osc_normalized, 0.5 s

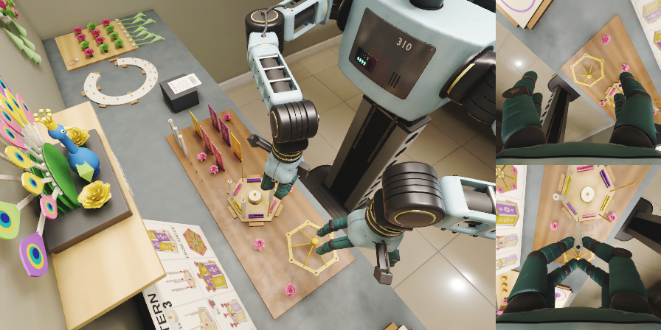R 476 91 224, 1 0 -100, -92 -38 -1, 6, tips 18 -11 130, 19 11 130, -19 6 128, -19 -7 128. L 441 294 249, 0 0 -100, 74 -67 1, 112, tips 19 66 131, 19 -66 131, -19 -66 131, -19 66 131. Base. Camera 709 322 789, -30 -47 -83, -85 53 0

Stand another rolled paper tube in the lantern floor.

[-0.001, -0.002, -0.502, 0.000, 0.000, 0.000, 1.00, 0.000, 0.000, 0.000, 0.000, 0.000, 0.000, 0.000, 0.000, 0.000, 0.000, 0.000, 0.000, 0.000, 0.000, 0.000, 0.000, 0.000, 0.000, -1.00, 0.000, 0.000, 0.000, 0.000, 0.000, 0.000, 0.000, 0.000, 0.000, 0.000, 0.000, 0.000, 0.000, 0.000, 0.000]
